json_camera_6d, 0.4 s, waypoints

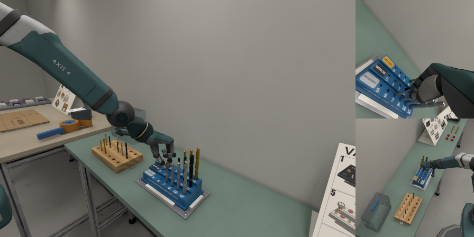R -38 159 586, 20 97 16, 78 -26 57, 0, tips 15 38 125, 16 56 126, 7 45 66. Base. Camera 460, 2 -94 -33
{"arm": {"position": [-0.038, 0.159, 0.586], "rotation": [-0.597, -0.014, 0.802, 0.777, -0.258, 0.574], "gripper": 0.000, "thumb": [0.015, 0.038, 0.125], "index": [0.016, 0.056, 0.126], "middle": [0.007, 0.045, 0.066]}, "base": [0.000, 0.000, 0.000]}

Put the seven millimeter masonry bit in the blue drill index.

{"arm": {"position": [-0.038, 0.162, 0.588], "rotation": [-0.598, -0.015, 0.802, 0.777, -0.259, 0.574], "gripper": 0.000, "thumb": [0.015, 0.041, 0.124], "index": [0.016, 0.054, 0.125], "middle": [0.007, 0.044, 0.068]}, "base": [0.000, 0.000, 0.000]}
